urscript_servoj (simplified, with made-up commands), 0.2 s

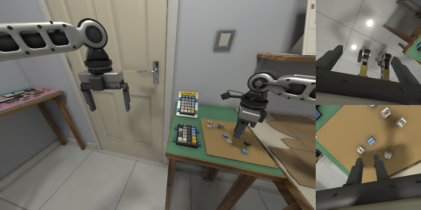R joints 112 61 -109 99 -79 89 -18, 447 -321 55, 0 0 -100, 81 -59 0, 26. L joints 121 37 -101 92 115 -97 54, 447 164 172, 0 0 -100, 0 -100 0, 110. Torso joints 261. Base. Camera 131 0 355, 88 0 -48, 0 -100 0
right: servoj([1.9630, 1.0665, -1.9037, 1.7201, -1.3831, 1.5515, -0.3226])
right: rq_move(195)
left: servoj([2.1202, 0.6390, -1.7686, 1.5974, 2.0127, -1.6970, 0.9433])
left: rq_move(0)
set_torso([0.261])
set_base([0.000, 0.000, 0.0000])

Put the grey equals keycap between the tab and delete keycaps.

right: servoj([1.9452, 1.1429, -1.8867, 1.7218, -1.4200, 1.5736, -0.7989])
set_base([0.000, 0.000, 0.0003])
